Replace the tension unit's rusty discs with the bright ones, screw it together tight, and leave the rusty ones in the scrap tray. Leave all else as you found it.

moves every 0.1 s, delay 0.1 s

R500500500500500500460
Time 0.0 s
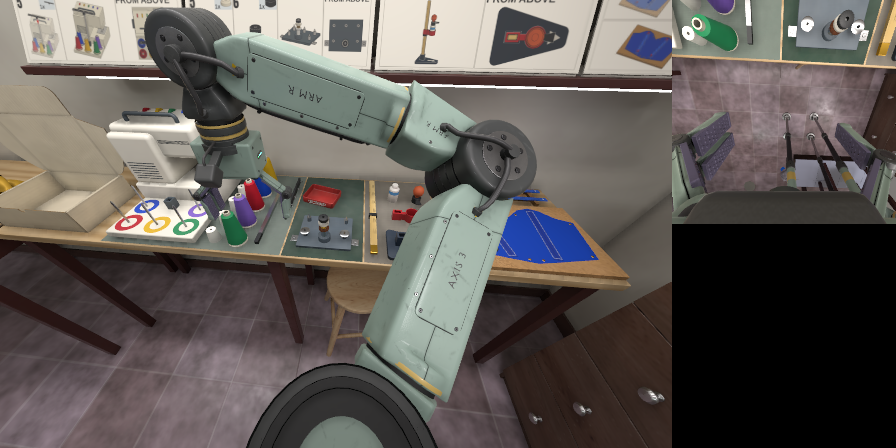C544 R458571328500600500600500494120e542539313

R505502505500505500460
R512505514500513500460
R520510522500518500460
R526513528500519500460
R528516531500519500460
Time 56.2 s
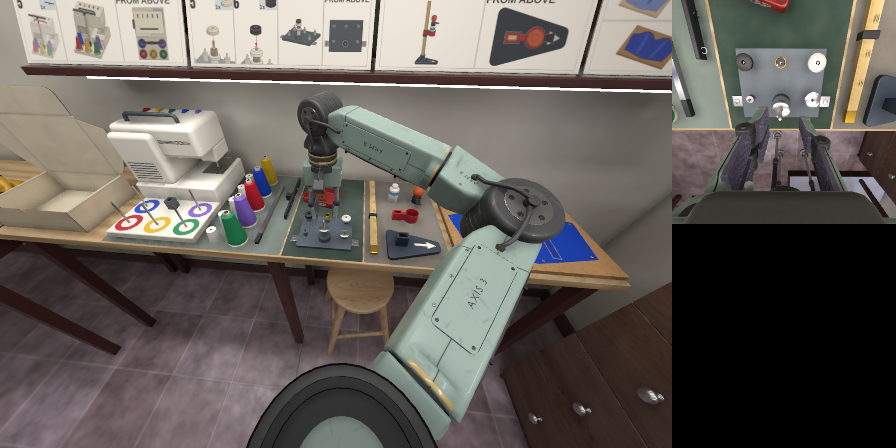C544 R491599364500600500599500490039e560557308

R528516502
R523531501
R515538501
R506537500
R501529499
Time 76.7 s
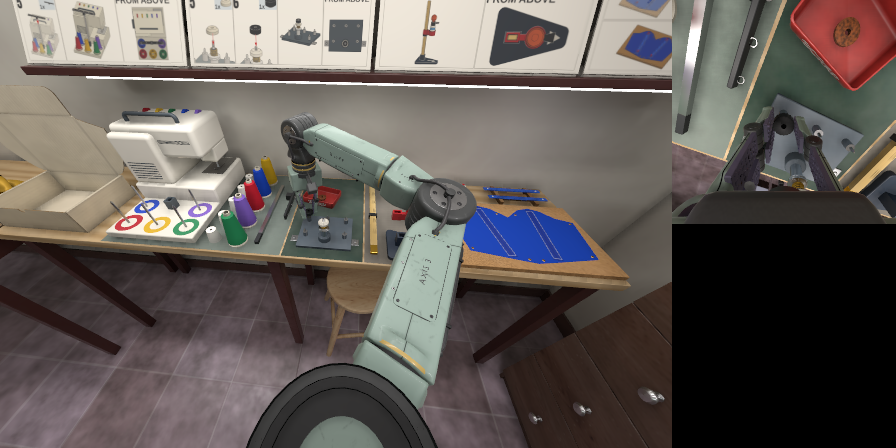C544 R476614384500600500594500533025e542566324

R511469483500502500500
R516475475500502500500
R519482470500502500500
R520488468499502500500
R518493472e521494481
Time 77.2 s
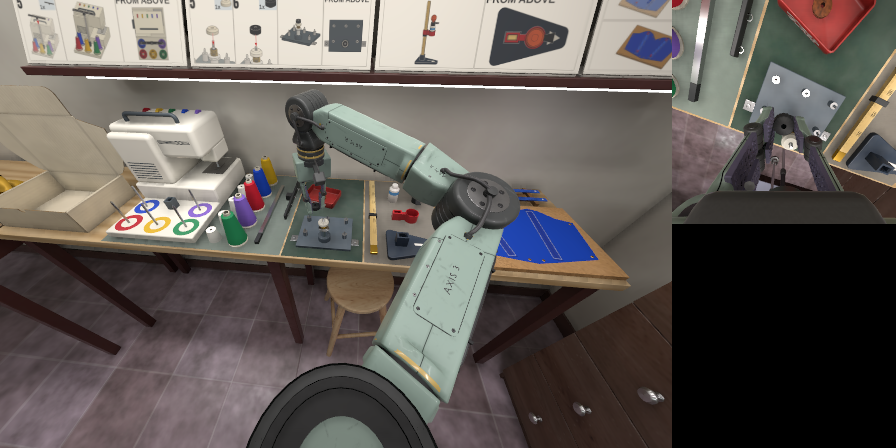C544 R484600372500600501595500530025e551559316

R514498479499502500500e516486481
R508502487e509485486
R503505495499502500500
R501508499
R500510500
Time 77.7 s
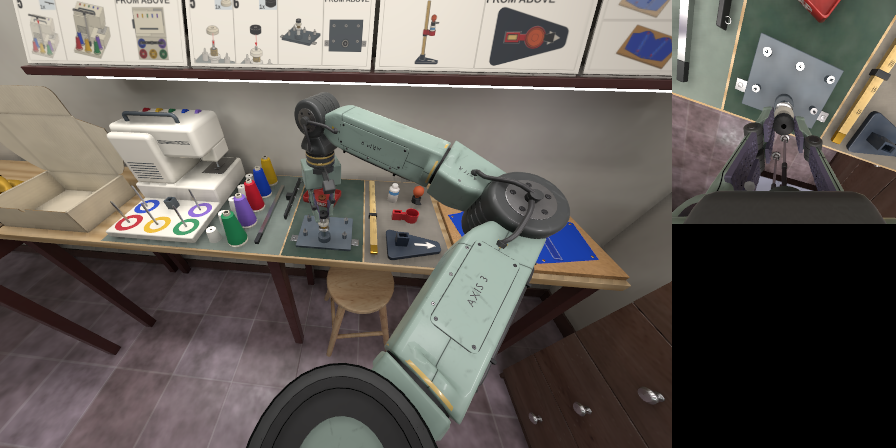C544 R489600364500600500596500527025e559554308

R500509500
hold
hold
R500502500500523500500
R500502500500546500500
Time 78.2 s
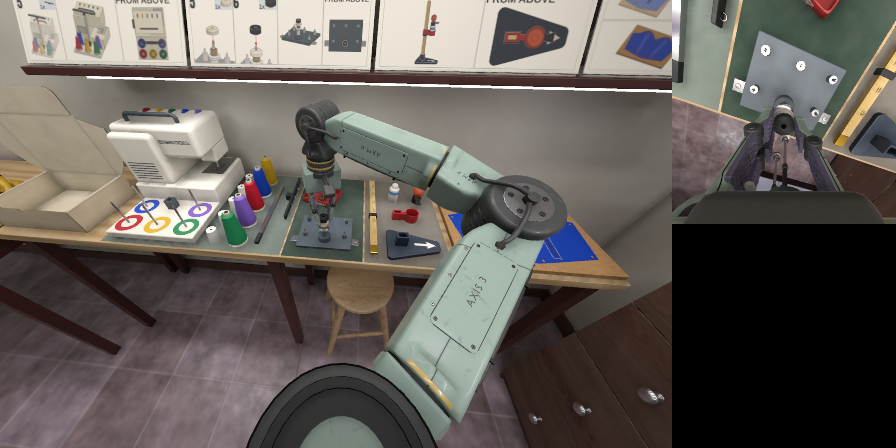C544 R489602364500600500596500526025e559556308

R500502500500553500500
R500502500500554500500
R500502500500555500500
R500502500500557500500e500495498
R500502500500556500500
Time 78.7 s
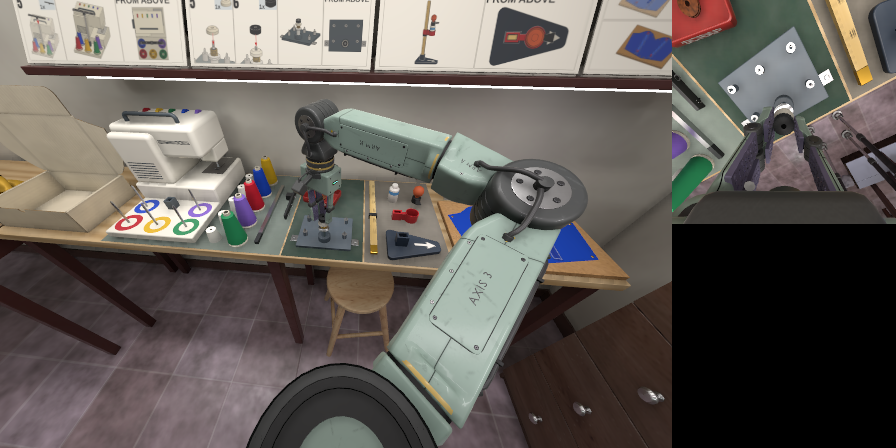C544 R489603364500600500571500430025e558548306

R500502500500555500500e501502500
R500502500500555500500e501505501
R500502500500556500500e501502500
R500502500500555500500e501502500
R500502500500555500500
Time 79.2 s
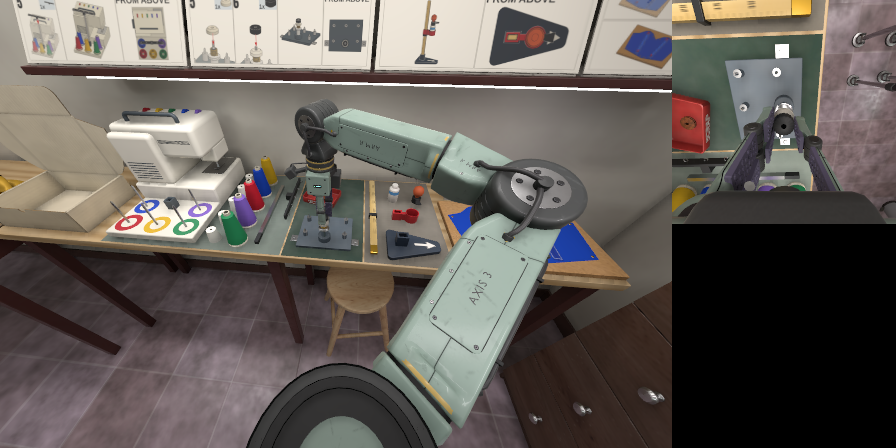C544 R489603364500600500476500403025e558548306

R500502500500555500500e500500500
R500502500500556500500e501503501
R500502500500555500500e501500499
R500502500500554500500e501502500
R500502500500555500500e500499499
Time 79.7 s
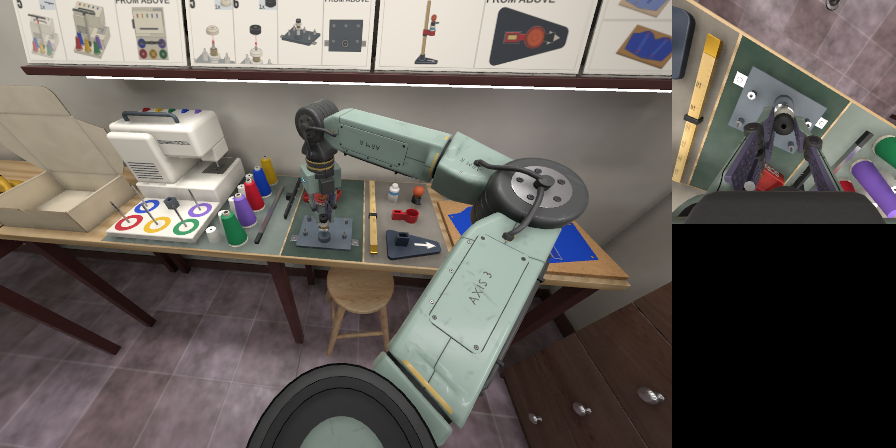C544 R489603364500600500404500471025e558548306

R500502500500555500500e501503501
R500502500500556500500e501503501
R500502500500555500500e500497499
R500502500500555500500e500501500
R500502500500555500500
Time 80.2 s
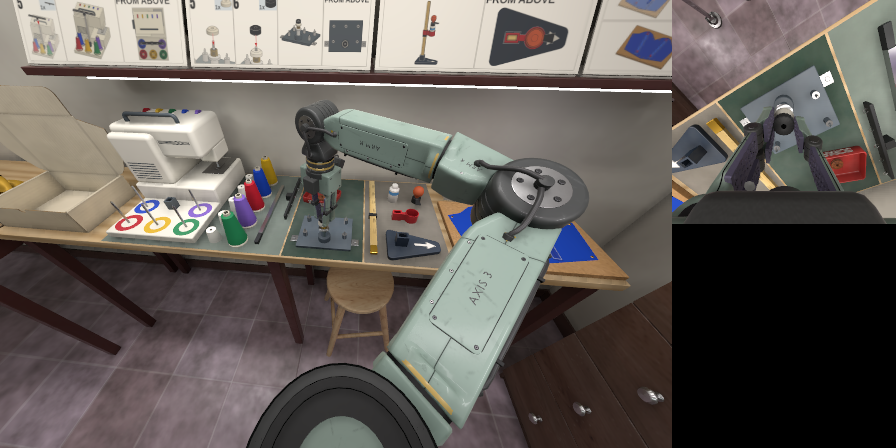C544 R489603364500600500426500567025e558548306

R500502500500555500500e501504501
R500502500500556500500e501503501
R500502500500555500500
R500502500500552500500
R500502500500531500500
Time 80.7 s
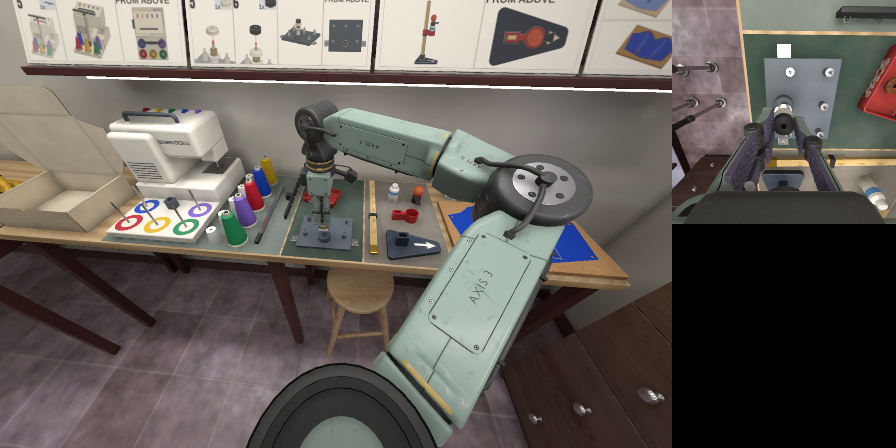C544 R489603364500600500519500598025e557546306

R500502500500511500500
hold
hold
R500502500500500500510
hold
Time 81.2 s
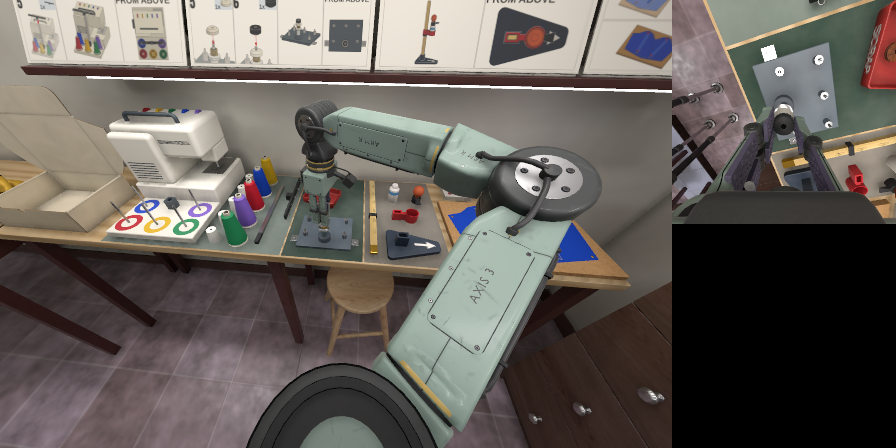C544 R489603364500600500538500593025e557543304

hold
hold
R500500500500496500500
R500500500500478500500
R500500500500459500500
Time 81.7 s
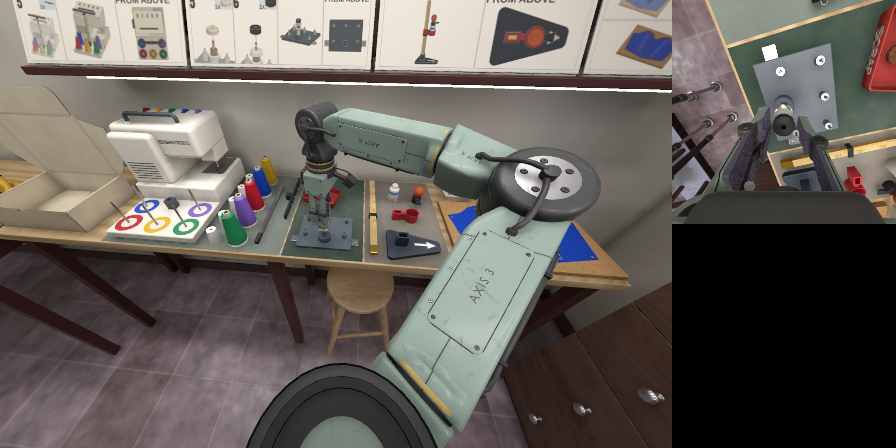C544 R489603364500600500532500595035e557544305

R500500500500450500500e504518506
R499500500500449500500
R499500500500448500500
R500500500500448500500
R500500500500449500500
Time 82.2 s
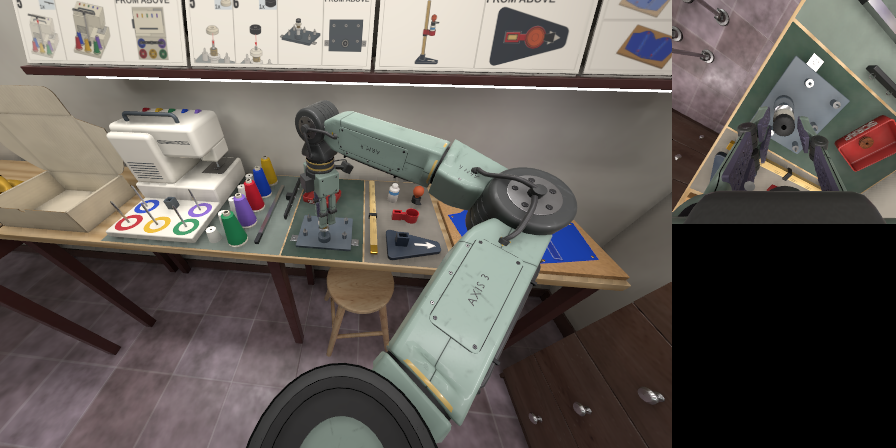C544 R489603364500600500442500582035e559552307

R500500500500448500500
R500500500500449500500e501516505
R500500500500449500500e500506502
R500500500500449500500e500497499
R500499500501448500500
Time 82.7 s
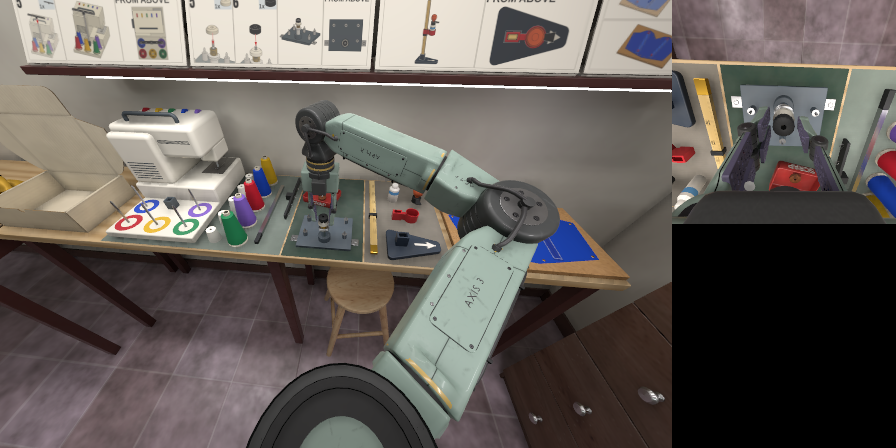C544 R489603364500600500400500498035e559558309

R500500500500448500500e500503501
R500501500500449499500e500497499
R500500500500449499500
R500499499500448500500
R500500500500448500500e501497498
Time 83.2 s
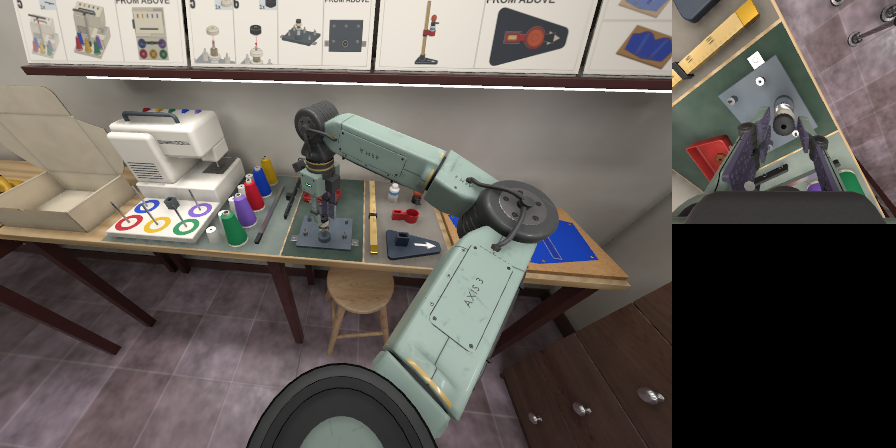C544 R489603364500600500446500416035e559558310

R500500500500448500500e501494497
R500499500500448500500
R500500500500449500500e500500500
R500501501500449500500e500495498
R500500500500449500500
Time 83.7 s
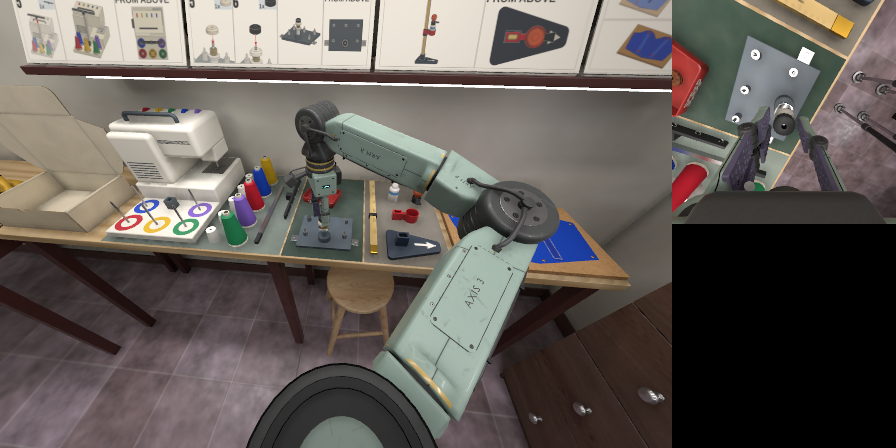C544 R489603364500600500539500408035e559558309

R500500500500448500500e500499500
R500500500500448500500e500496499
R500500500500448499500
R500500500500449499500e500506502
R500500500500449500500e500495498
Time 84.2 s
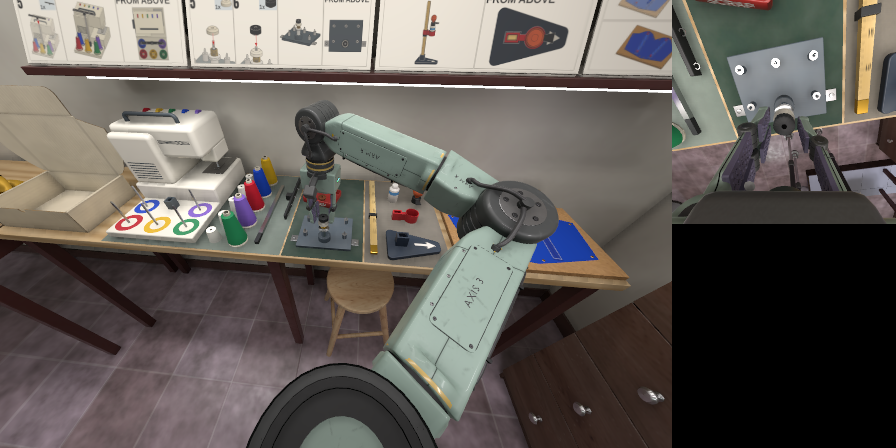C544 R489603364500600500598500480035e559558309

R500500500500448500500
R500499500500449500500
R500500500500453500500
R500500500500470500500
R500500500500489500500
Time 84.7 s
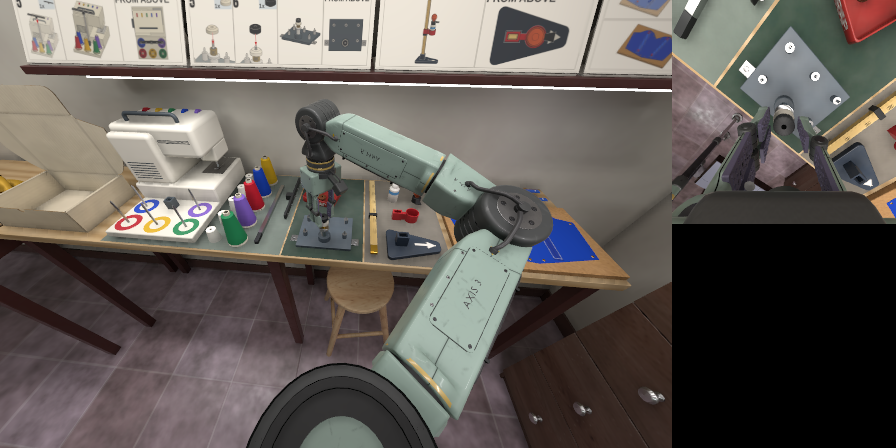C544 R489603364500600500576500565035e559561310

hold
hold
R500500500500501500465
hold
hold
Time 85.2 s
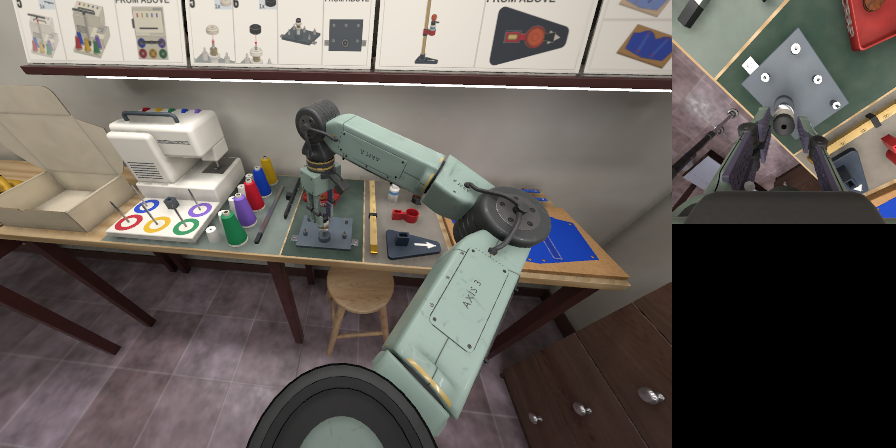C544 R489603364500600500573500568032e559561310

hold
hold
hold
R500500500500503500500
R500500500500521500500
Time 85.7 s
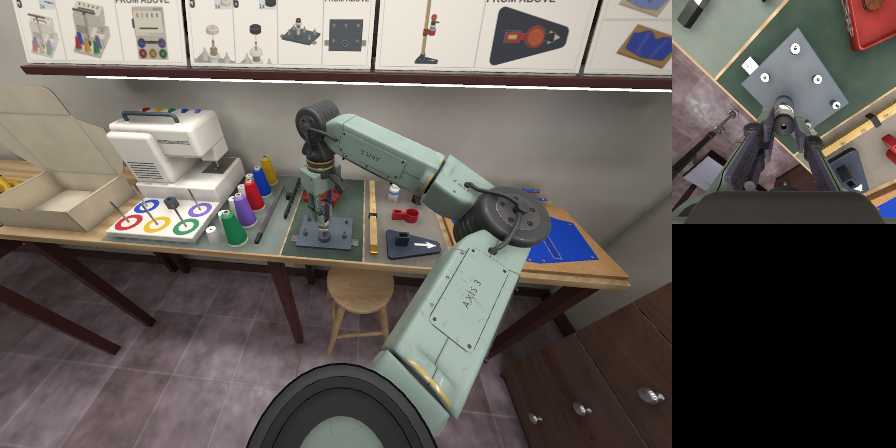C544 R489603364500600500574500568025e559561310

R500500500500541500500
R500500500500549500500e500485495
R500500500500551500500
R500500500500551500500
R500500500500551500500
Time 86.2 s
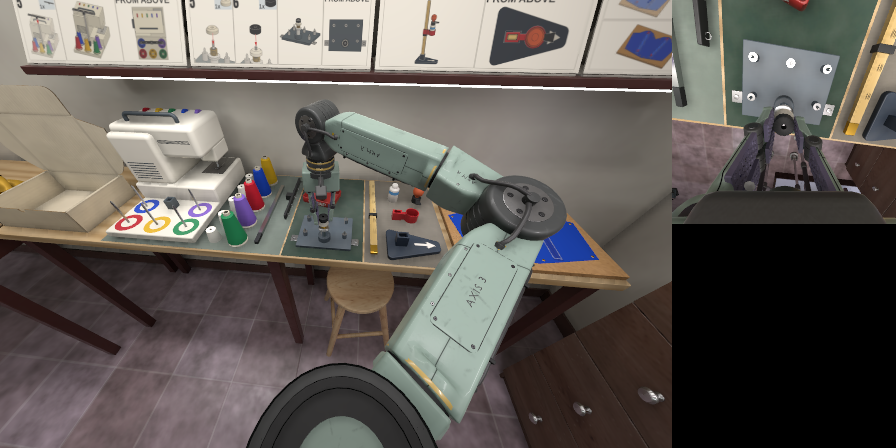C544 R489603364500600500600500494025e559556308

R500500500500551500500
R500500500500551500500
R500500500500552500500
R500500500500552500500e500496498
R500500500500552500500
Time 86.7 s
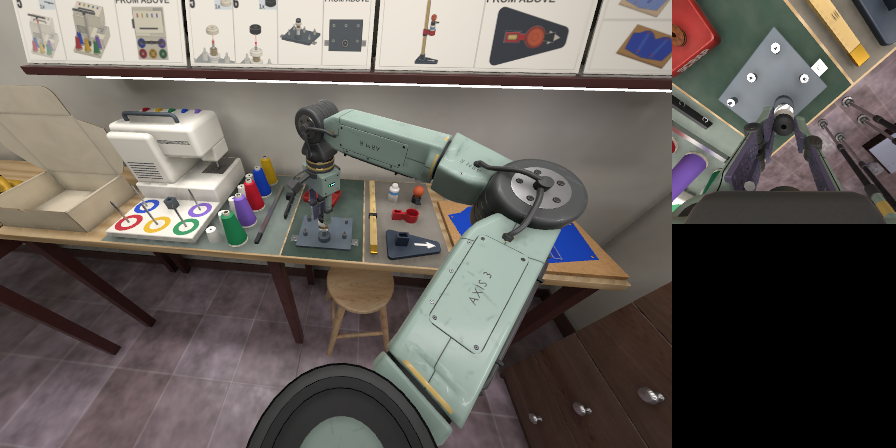C544 R489603364500600500552500415025e558548306

R500500500500551500500e500496498
R500500500500552500500e502503500
R500500500500551500500
R500500500501551500500e501504501
R500500500501552500500
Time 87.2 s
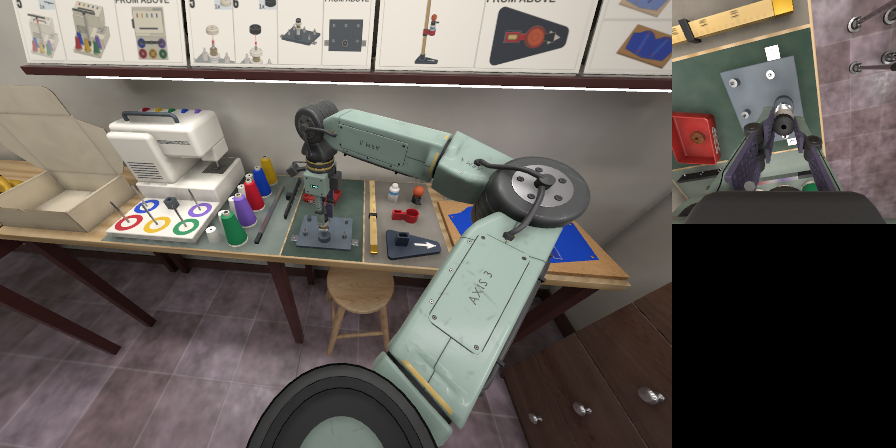C544 R489603364500600500459500409025e558547306

R500500500500552500500e500498499
R500500500500552500500e501503501
R500500500501551500500
R500500500501551500500e501500499
R500500500500551500500e501504501
